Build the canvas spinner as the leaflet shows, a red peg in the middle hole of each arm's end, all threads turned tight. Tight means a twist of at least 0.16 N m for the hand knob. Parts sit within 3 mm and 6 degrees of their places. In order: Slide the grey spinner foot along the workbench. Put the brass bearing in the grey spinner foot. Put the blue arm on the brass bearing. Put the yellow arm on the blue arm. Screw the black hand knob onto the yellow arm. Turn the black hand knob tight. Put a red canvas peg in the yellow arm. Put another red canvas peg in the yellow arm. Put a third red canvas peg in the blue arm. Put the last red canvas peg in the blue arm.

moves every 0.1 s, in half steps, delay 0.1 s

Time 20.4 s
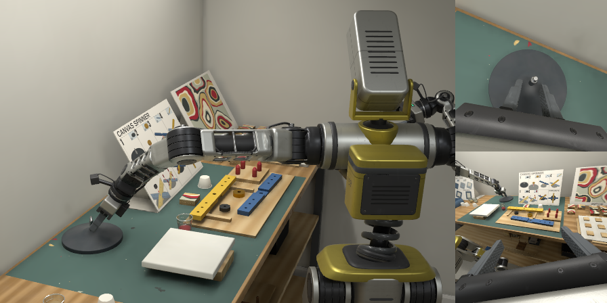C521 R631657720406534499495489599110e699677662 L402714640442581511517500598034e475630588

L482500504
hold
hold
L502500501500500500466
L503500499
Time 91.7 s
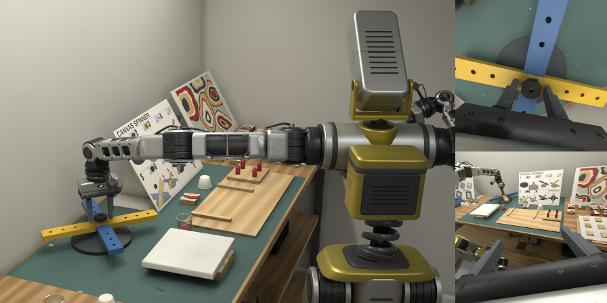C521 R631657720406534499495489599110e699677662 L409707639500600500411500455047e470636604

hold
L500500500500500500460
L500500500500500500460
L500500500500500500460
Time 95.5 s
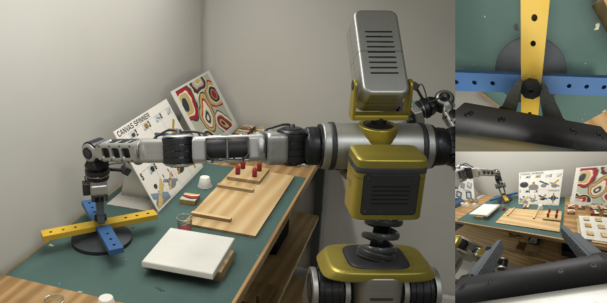C521 R631657720406534499495489599110e699677662 L409708639500600500515500401034e470639603

L500500500500576500500
L500500500500544500500
L500500500500516500500
hold
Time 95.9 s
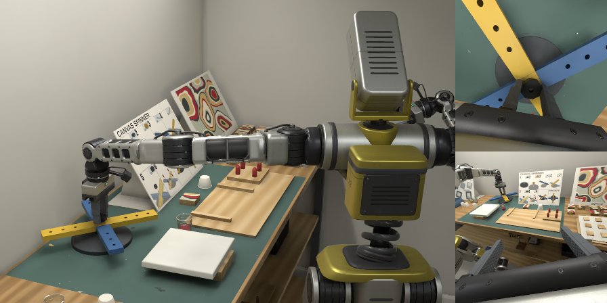C521 R631657720406534499495489599110e699677662 L409708639500600500469500405034e470639603

hold
L500500500500500500513
hold
hold
hold
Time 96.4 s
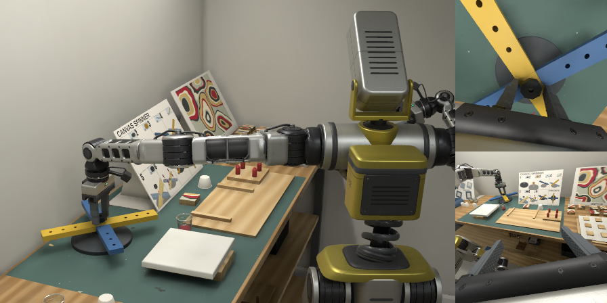C521 R631657720406534499495489599110e699677662 L409708639500600500469500405047e470639603

L500500500500484500500
L500500500500454500500
L500500500500424500500
L500500500500402500500
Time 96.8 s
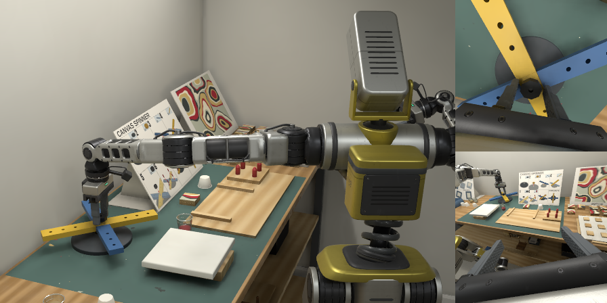C521 R631657720406534499495489599110e699677662 L409708639500600499484499401047e470639603

L500500500500390500500e499502496
L500500500502386501500
L500500500502386501500
L500500500500388500500
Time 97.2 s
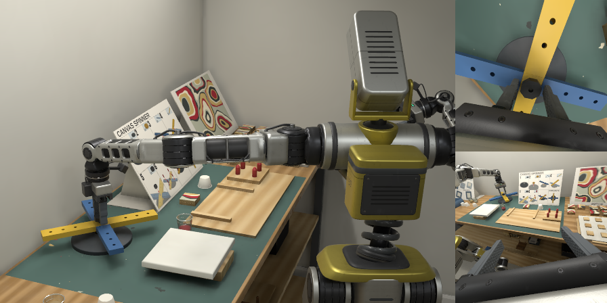C521 R631657720406534499495489599110e699677662 L409708639500600500557500418047e470639603

L499500502500388500500
L500500500500386500500e498502499
L500500500500386500500
L500500500500386500500
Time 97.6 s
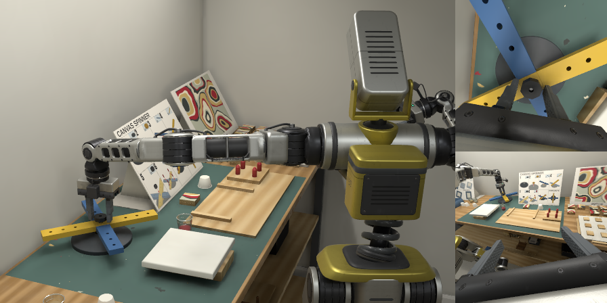C521 R631657720406534499495489599110e699677662 L409708639500600500599500486047e470638603

L500500500500388500500
L500500500500388500500
L500500500500386500500e499504497
L500500500500386500500
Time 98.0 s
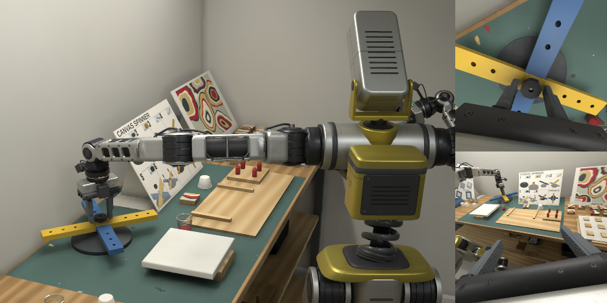C521 R631657720406534499495489599110e699677662 L409708639500600500577500563047e470637604

L500500500500386500500
L500500500500386500500
L502500501500388500500
L501500498500388500500
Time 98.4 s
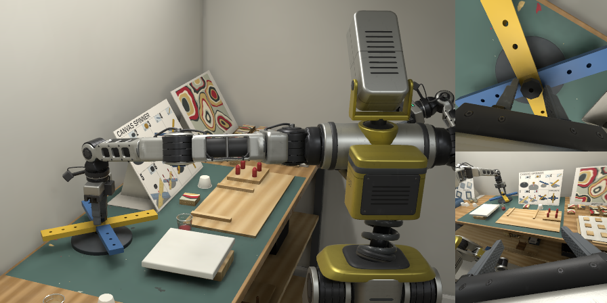C521 R631657720406534499495489599110e699677662 L409708639500600500505500600047e470638604

L500500500500386500500e501500498
L499500502500386500500
L500500500500394500500
L500500500500410500500
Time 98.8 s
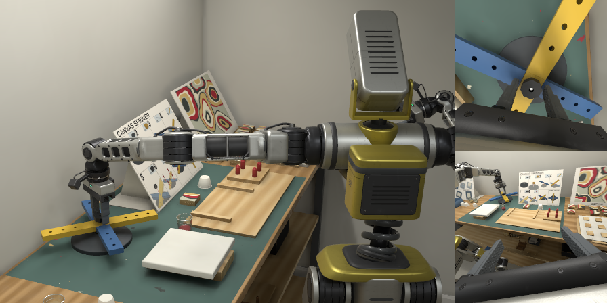C521 R631657720406534499495489599110e699677662 L409708639500600500430500571047e470637604

L500498500500436500500
L500500500500470500500
L500500500500492500500
hold
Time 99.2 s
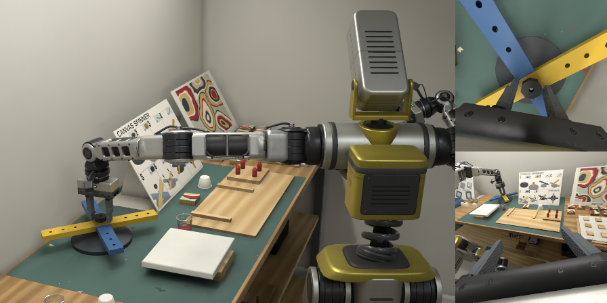C521 R631657720406534499495489599110e699677662 L409707639500600500405500531047e470636604

L500500500500500500460
L500500500500500500460
L500500500500500500460
L500500500500502500490
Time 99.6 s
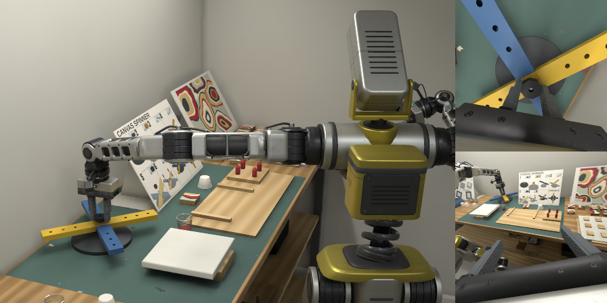C521 R631657720406534499495489599110e699677662 L409707639500600500405500530034e470636604

L500500500500502500490
L500500500500500500490
hold
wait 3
L500500500500514500500
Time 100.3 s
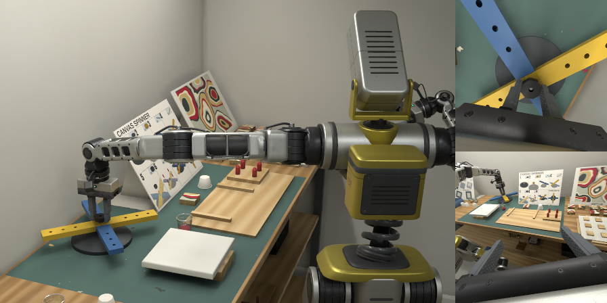C521 R631657720406534499495489599110e699677662 L409707639500600500405500531034e470636604

L500500500500532500500e499508496
L500500500500566500500
L500500500500594500500
L500500500500608500500
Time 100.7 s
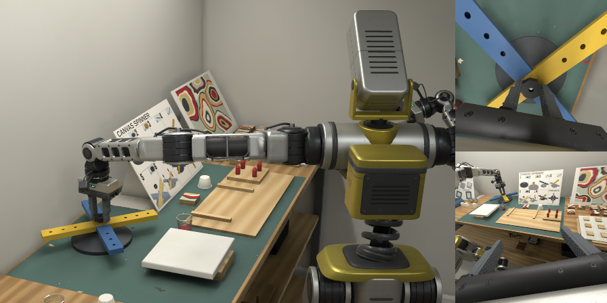C521 R630657720406534499495489599110e699677662 L409707639500600500416500554034e470637604

L500500500500612500500
L500500500500614500500
L500500500500614500500e501504496
L500500500500612500500
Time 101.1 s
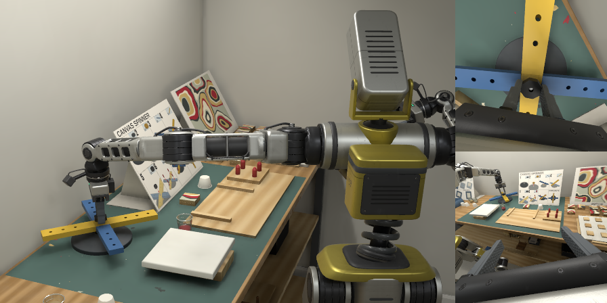C521 R631657720406534499495489599110e699677662 L409707639500600500481500598034e470637604

L500500500500612500500
L500500500500612500500
L500500500500612500500
L500500500500614500500e499506496
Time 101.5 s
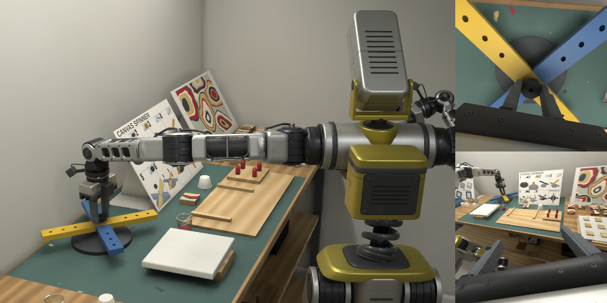C521 R631657720406534499495489599110e699677662 L409707639500600500558500581034e470638604

L500500500500614500500
L500500500500612500500
L500500500500612500500
L500500500500612500500
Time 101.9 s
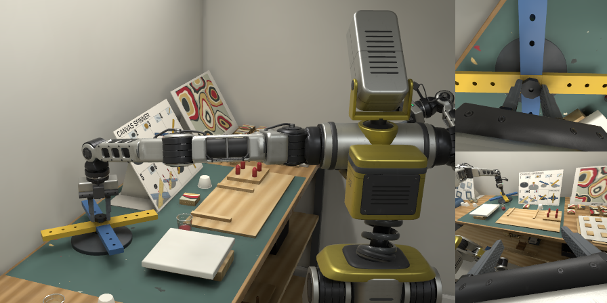C521 R630657720406534499495489599110e699677662 L409708639500600500599500512034e470638603

L500500500500608500500e499504496
L500500500500582500500
L500500500500550500500
L500500500500522500500
